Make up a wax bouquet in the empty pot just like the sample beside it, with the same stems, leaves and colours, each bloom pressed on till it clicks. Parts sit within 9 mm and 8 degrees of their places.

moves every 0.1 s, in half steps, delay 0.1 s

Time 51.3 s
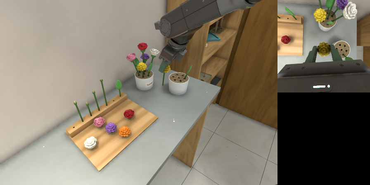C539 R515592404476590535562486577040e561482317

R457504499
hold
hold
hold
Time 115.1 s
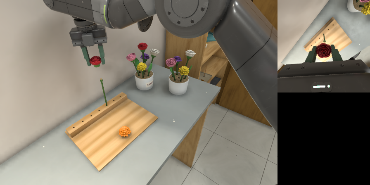C539 R453577390500600500599500513041e519514325

R507558492
R505550495
R504534497
R504520499
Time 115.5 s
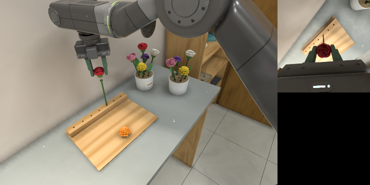C539 R454587390500600500599500513041e519513325

R504514499
hold
hold
hold
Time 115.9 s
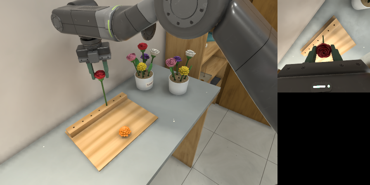C539 R454590390500600500599500513042e519514325

R498500498
R493504497
R495508497
R502512498
R502516500
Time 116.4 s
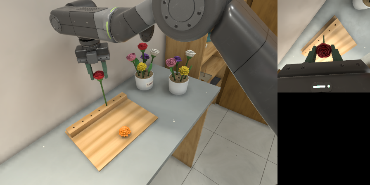C539 R453591389500600500599500513042e518515325

R502520500
hold
hold
R502506498
R504488497
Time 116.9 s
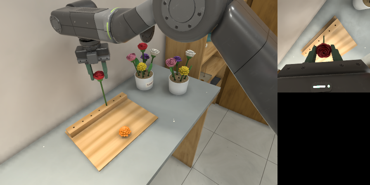C539 R453591390500600501599500513042e518515325

R504456497
R508422500
R533410510
R559418518
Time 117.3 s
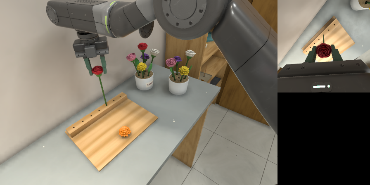C539 R454580390500600500599500513042e521511325

R579430526
R586440529
R590446530
R592448530
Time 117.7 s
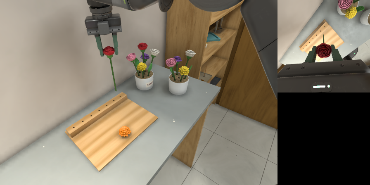C539 R470566396500600500599500513042e532501325

R592450532
R592452532
R592452532
R592450530
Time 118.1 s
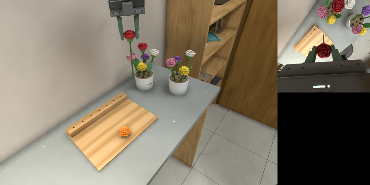C539 R488557403500600500599500513042e541496326

R594452530
R594452531
R592452532
R592452532
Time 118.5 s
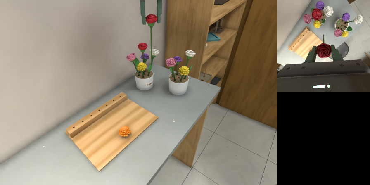C539 R508546410500600500599500513042e551491327

R594458531
R592474532
R579516528
R564562521
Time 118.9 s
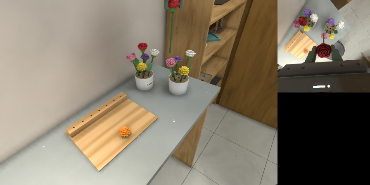C539 R530539418499600500599500513042e561490331

R541590512
R526598505
R513596501
R506586501
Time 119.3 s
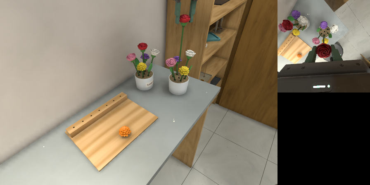C539 R538556421500600500599500513042e563489332

R504560499
R502534498
R501514496
hold
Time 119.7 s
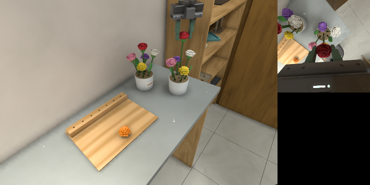C539 R538570421500600500599500513042e563491334

hold
hold
hold
R502504502
R503514504
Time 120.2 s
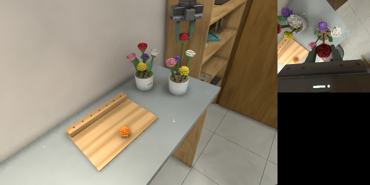C539 R538571422500600500599500513042e563491334

R502526502
R502534498
R502538498
R502538498
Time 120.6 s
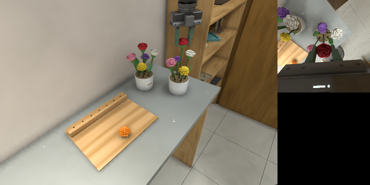C539 R539577422500600500599500513042e562492336

R502532498
R500522498500500500514
R500510498
hold
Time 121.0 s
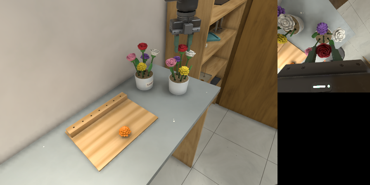C539 R538583422500600500599500513042e561494337

hold
hold
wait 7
R502488498
R502474498
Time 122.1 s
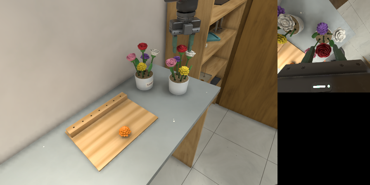C539 R538583422500600500599500513056e561494337

R503452493
R507438482500500500540
R515440456500500500540
R524452430500500500540
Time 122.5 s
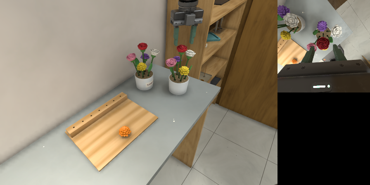C539 R539573419500600500599500513056e563491334

R531470414500500500540
R532486410500500500540
R529496414498500500522
R526496427
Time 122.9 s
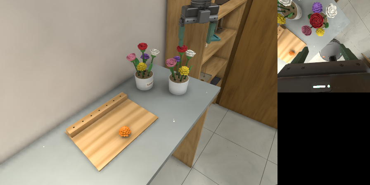C539 R546568401500600500599500513096e569480318

R518498447
R512498467
R505498485
hold
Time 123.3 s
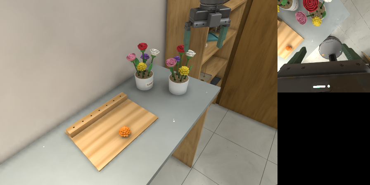C539 R549567391500600500599500513110e574476309

hold
hold
hold
hold
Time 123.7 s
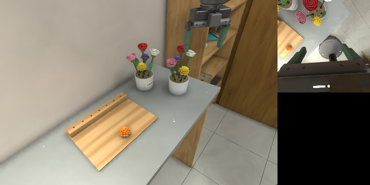C539 R549567391500600500599500513110e574476308

hold
hold
hold
hold
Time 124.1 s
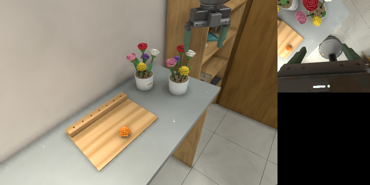C539 R549567391500600499599500513110e574476309

hold
hold
hold
hold
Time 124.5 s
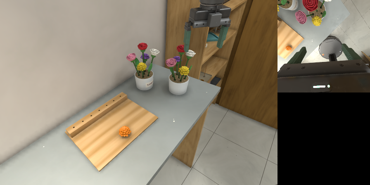C539 R549567391500600499599500513110e574476309

done
